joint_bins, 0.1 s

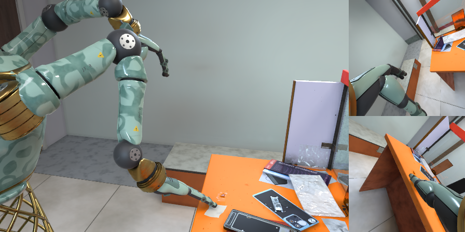R joints 118 -4 -25 135 -15 53 32, 339 -283 650, 1 -1 -100, 94 -34 1, 26, tips 47 87 63, 22 121 81, 3 130 85. L joints 131 -2 81 73 97 82 -106, 423 -55 927, 0 0 -100, -100 0 0, 81, tips 13 10 103, 18 -89 104, 3 -89 105. Torso joints 491. Camera 36 -700 1070, 55 77 -33, 81 -59 -1

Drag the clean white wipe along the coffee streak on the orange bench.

129 128 129 124 128 123 129 78 128 128 128 128 128 128 128 128 128 128 128 128 128 128 128 128 255 128 128 128 128 128 128 128 128 128 128
